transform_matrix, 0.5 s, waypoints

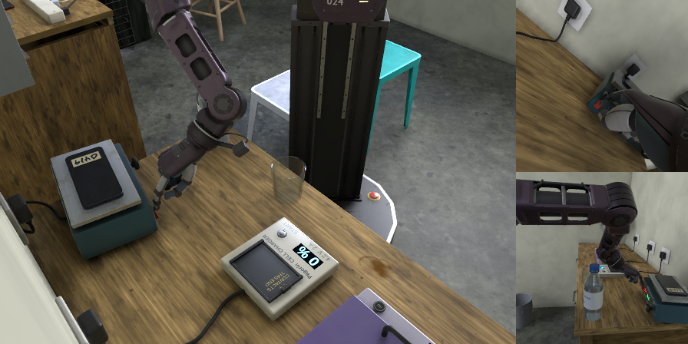R 543 -326 43, 10 -15 -98, 57 -81 18, 0, tips 27 65 79, 24 84 104, 5 34 54, -8 31 50, -19 32 46. Camera 1136 -99 655, -74 -9 -67, -9 100 -3
matrix: 0.818 0.566 0.101 0.543 0.575 -0.805 -0.146 -0.326 -0.002 0.177 -0.984 0.043; gripper: 0.000; thumb: 0.027 0.065 0.079; index: 0.024 0.084 0.104; middle: 0.005 0.034 0.054; ring: -0.008 0.031 0.050; little: -0.019 0.032 0.046

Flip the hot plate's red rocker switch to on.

matrix: 0.821 0.563 0.097 0.533 0.571 -0.808 -0.145 -0.311 -0.003 0.174 -0.985 0.043; index: 0.025 0.099 0.099; ring: -0.008 0.031 0.049; little: -0.018 0.032 0.046
